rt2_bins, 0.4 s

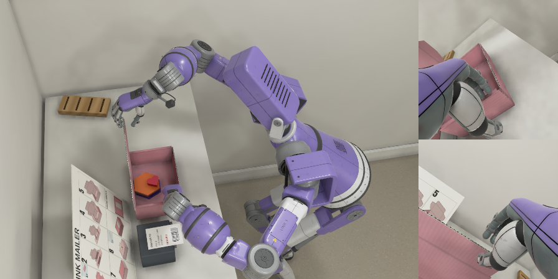R 617 -67 320, 24 0 -97, 97 2 24, 26, tips 15 26 125, 21 67 126, 4 67 126, -12 68 122. L 494 124 88, 4 -8 -100, -1 100 -8, 52, tips 15 -14 124, 21 -80 125, 4 -80 125, -13 -81 122. Base. Camera 566 1080 1559, -12 -64 -76, -98 18 1

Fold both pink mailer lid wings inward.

0 131 129 102 128 126 128 186 128 128 128 128 128 128 128 128 128 128 128 128 128 128 128 128 128 128 117 128 128 128 128 128 128 128 128 128 128 128 128 128 128 128
